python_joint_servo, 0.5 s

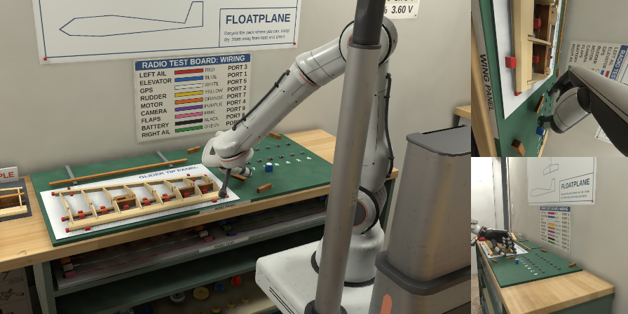R joints -36 -2 143 -109 57 51, 515 63 46, 33 -74 -58, 91 42 -2, 40, tips 21 25 177, 22 109 178, 9 62 105, -14 57 94, -30 55 84. Torso joints 427. Camera -654 720 669, 80 -45 -40, -47 -88 4
arm.servo_j([-0.633, -0.040, 2.497, -1.909, 1.003, 0.897])
arm.gripper.move(0.040)
arm.move_thumb(0.021, 0.025, 0.177)
arm.move_index(0.022, 0.109, 0.178)
arm.move_middle(0.009, 0.062, 0.105)
arm.move_ring(-0.014, 0.057, 0.094)
arm.move_little(-0.030, 0.055, 0.084)
torso.move(0.427)

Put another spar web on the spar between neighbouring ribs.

arm.servo_j([-0.627, 0.008, 2.513, -1.974, 1.010, 0.980])
arm.move_middle(0.009, 0.062, 0.106)
arm.move_ring(-0.015, 0.057, 0.094)
arm.move_little(-0.030, 0.056, 0.085)
